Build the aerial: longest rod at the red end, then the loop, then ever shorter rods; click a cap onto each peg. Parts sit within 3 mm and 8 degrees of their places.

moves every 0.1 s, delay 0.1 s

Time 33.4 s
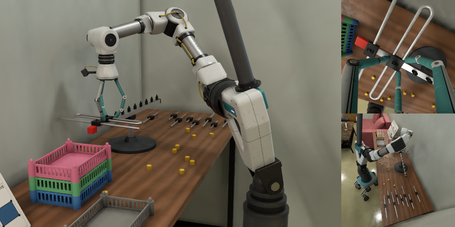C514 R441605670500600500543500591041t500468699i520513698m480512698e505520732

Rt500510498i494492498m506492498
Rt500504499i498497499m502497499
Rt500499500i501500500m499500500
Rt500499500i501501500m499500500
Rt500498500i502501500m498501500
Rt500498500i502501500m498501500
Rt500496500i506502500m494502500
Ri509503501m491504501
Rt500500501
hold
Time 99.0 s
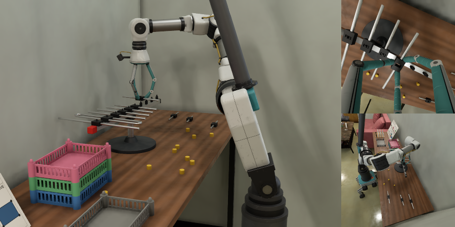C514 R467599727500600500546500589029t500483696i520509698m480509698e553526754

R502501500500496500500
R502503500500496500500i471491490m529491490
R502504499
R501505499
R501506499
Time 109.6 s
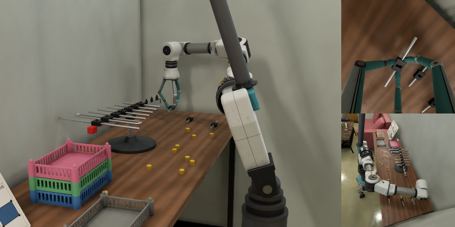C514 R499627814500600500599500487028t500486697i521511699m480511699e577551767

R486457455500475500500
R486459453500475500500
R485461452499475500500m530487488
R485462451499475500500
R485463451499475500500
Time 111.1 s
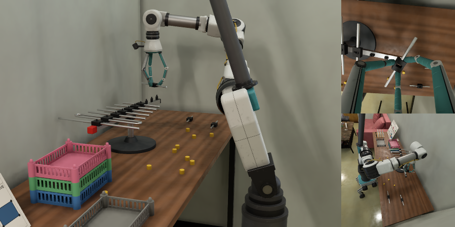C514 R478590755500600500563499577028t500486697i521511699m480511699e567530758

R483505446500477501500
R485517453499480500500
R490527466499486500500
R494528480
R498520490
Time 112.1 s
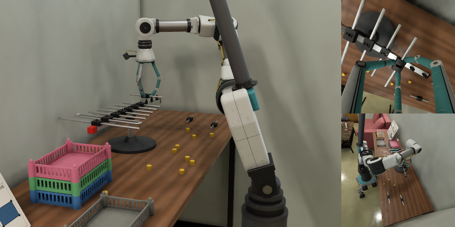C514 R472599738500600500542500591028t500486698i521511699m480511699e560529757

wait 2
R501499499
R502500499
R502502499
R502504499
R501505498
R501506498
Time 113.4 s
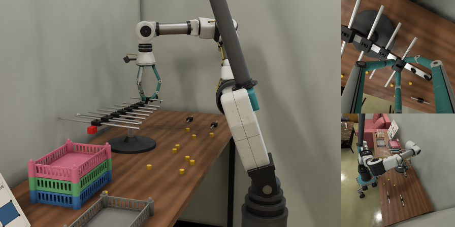C514 R473603738500600500542500591028t500486698i521511699m480511699e560531758

R501506499
R501506499
R501505498
R501503498
hold
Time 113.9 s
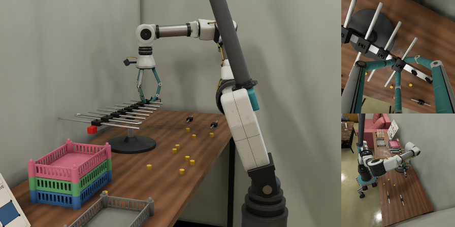C514 R473606738500600500542500591028t500486698i520512699m480511699e560532759

hold
hold
hold
Rt500507498i482494495m518493495
Rt500501500i498499500m502499500
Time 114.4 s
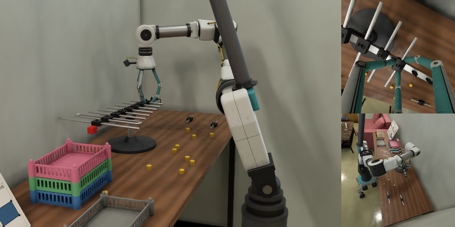C514 R473606738500600500542500591028t500486698i521512699m480511699e560532759

Rt500499500i501500500m499500500
Rt500499500i501501500m499501500
Rt500498500i501501500m499501500
Rt500498500i502501500m498501500
Rt500491500i504503500m496503500
Rt500491501
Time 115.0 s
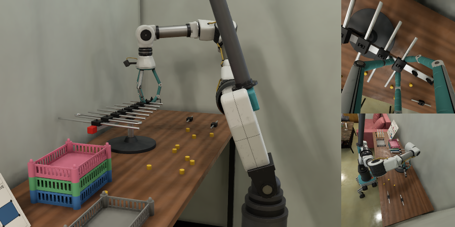C514 R473606738500600500542500591039t500480698i525514699m475514700e560532759

Rt500493501i501501500m499501500
Rt500496501i498499500m502499500
R500498499t500496501
R500495499t500495501
R500491498t500494501
R501485498
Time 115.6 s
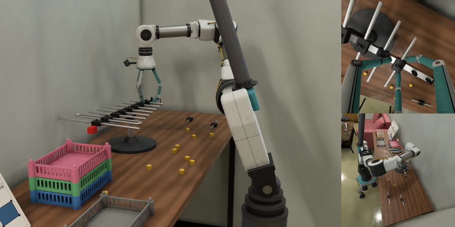C514 R473606738500600500542500591042t500474699i525514699m476514700e560532759

R504478500500501500500t500490501i503502500m497502500
R511471504500502500500t500489501
R521471510501506500500t500496500
R533478517501513500500t500502499
R543488522500520500500t500504499
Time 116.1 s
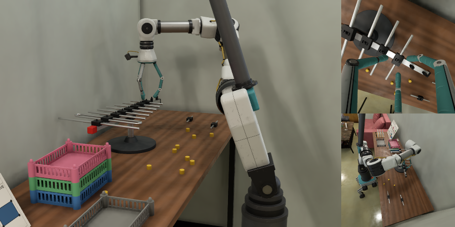C514 R476597740500600500545500589053t500465700i527516699m473516700e566531758

R548498526500524500500t500503500
R550506527500526500500e545531511
R549511526500526499500
R548514525500526499500
R548516524500526499500
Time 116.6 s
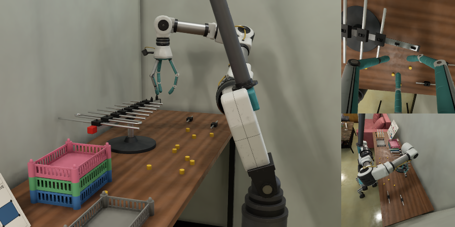C514 R494598750499600500571501570051t500468700i527516699m473516700e584543762

R547517525501526499500
R548518524501527499500
R547519524501527499500
R547521524500527500500
R547522525500526500500
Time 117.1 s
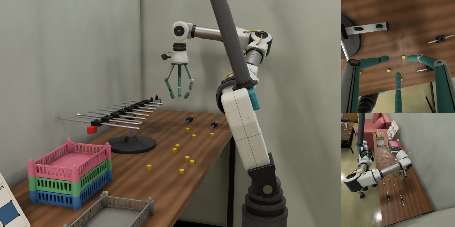C514 R513605760500600500592500540051t500468700i527516699m473516700e604545755

R546523525500526500500
R546524525500526500500
R545525524500526499500
R545526523500526499500
R544526523500526500500
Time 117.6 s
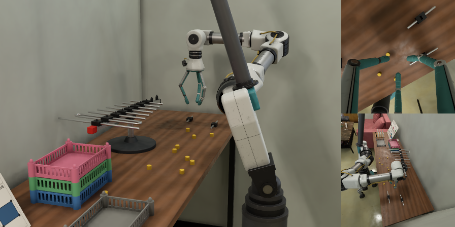C514 R531615770500600500600500506051t500468700i527516699m473516700e619544745

R543528523501526500500
R543530522501526500500
R539531520501522499500
R531530516
R522524511500507500500
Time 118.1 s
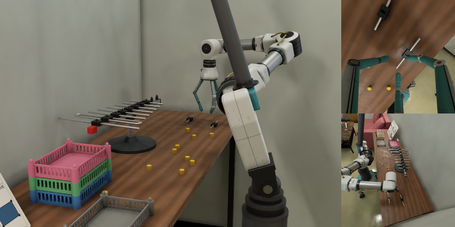C514 R547627779500600500596500472051t500468700i527516699m473516700e627545737

R512515506
hold
hold
hold
hold
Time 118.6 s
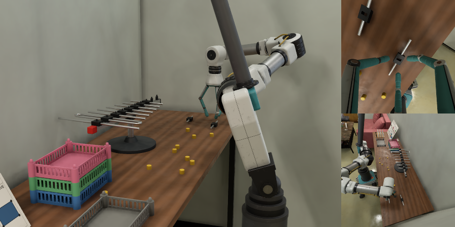C514 R551632781500600500595500469051t500468700i527516699m473516700e628546736

hold
hold
R500499499
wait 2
R500507500
R500515500
R500523500
R501526500t500503500i498498500m502498500e497512509
R501522499t500503499i496498499m504498499
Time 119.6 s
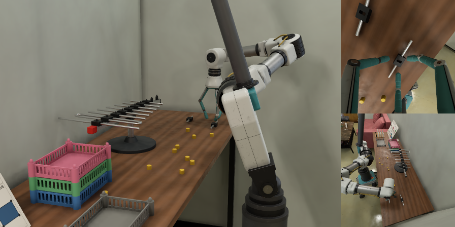C514 R551637782500600500595500469051t500468700i527516699m473516700e628548738

R501517499t500510498i487493497m513493497
Rt500501500i499500500m501500500
Rt500506499i493496498m508496498
Rt500497501i502502501m498502501
Rt500500501
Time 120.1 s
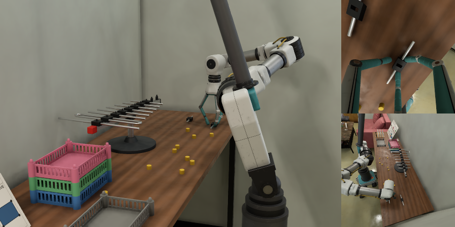C514 R551643782500600500595500469036t500477698i522512698m478512698e628550739

Rt500505501
Rt500511500
Rt500503500i499499500m501499500
Rt500504498i490494498m510494498
Rt500502500i499499500m502499500
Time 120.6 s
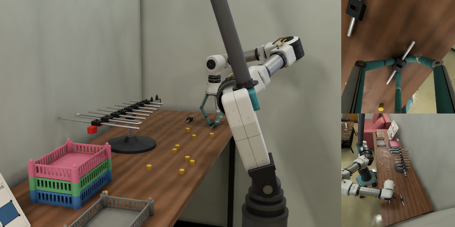C514 R551643782500600500595500469035t500482699i523513699m477513699e628550739

Rt500503500i501501500m499501500
Rt500505499i490496498m510496498
Rt500512495i478488493m521488493
Rt500518492i471483488m529483488
Ri472485489
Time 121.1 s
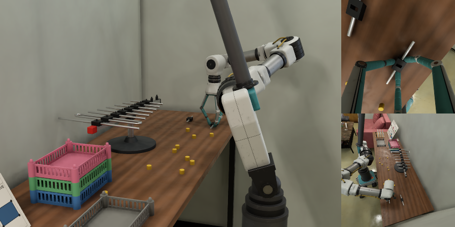C514 R551643782500600500595500469029t500485698i521511699m479511699e628550739

Rt500517494m528486489
hold
hold
R499487498
R497473497501498500500
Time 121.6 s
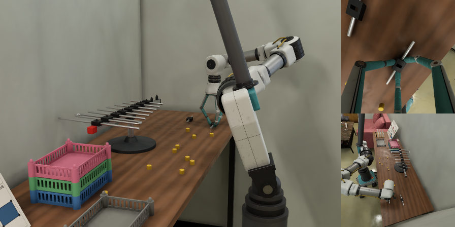C514 R551643782500600500595500469028t500486697i521511699m480511699e628550739

R491455495501489500500
R484443491501480500500e493493503
R474438487500472500500i472486489m529486489e487495510
R466438483500468500500e481496517
R458442479499466500500
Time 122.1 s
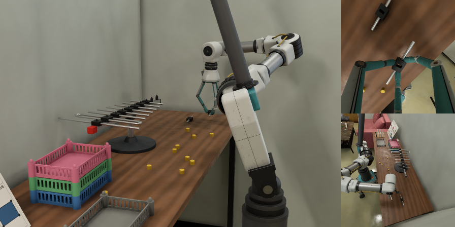C514 R544623779500600501600500493028t500486697i521511699m480511699e625546739

R452447477500466500500
R448453474500466500500
R444459473500466500500t500516495i471487489
R442464472499466500500
R440468471499466500500
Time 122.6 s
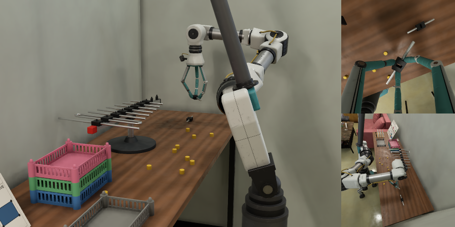C514 R523605770500600501592499539028t500486697i521511699m480511699e610544751

R438472470500466500500e441491526
R436476469500467501500e438487521
R435480468500467501500e436485516
R434484468499467501500e434486513
R435491469499467501500
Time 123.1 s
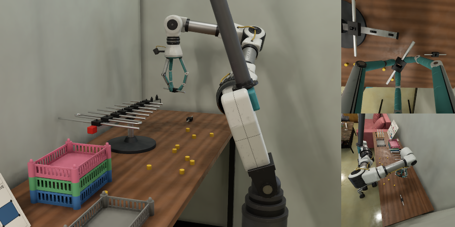C514 R498596759501600501565499576028t500486698i521511699m480511699e585539759

R437498470499470501500t500515495i471487489m530487489
R449506475500479501500
R464512481500488501500
R480511489
hold
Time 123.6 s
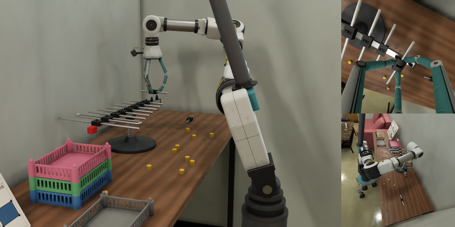C514 R478598750501600500542499591028t500486698i521511699m480511699e567533759

hold
hold
Ri470488489
hold
R501499499
